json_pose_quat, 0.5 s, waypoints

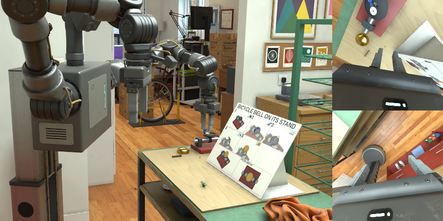R 367 -407 1253, 0 0 -100, 0 -100 0, 110. L 516 405 1011, 0 1 -100, 83 -56 0, 28. Base. Camera 570 -1373 1477, -13 97 -22, 99 14 2
{"right": {"position": [0.367, -0.407, 1.253], "rotation": [0.000, 1.000, -0.001, 0.000], "gripper": 0.110}, "left": {"position": [0.516, 0.405, 1.011], "rotation": [0.003, -0.883, -0.470, -0.002], "gripper": 0.028}, "base": [0.000, 0.000, 0.000]}

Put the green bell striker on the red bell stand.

{"left": {"position": [0.519, 0.204, 0.980], "rotation": [-0.001, -0.718, -0.696, 0.000]}}
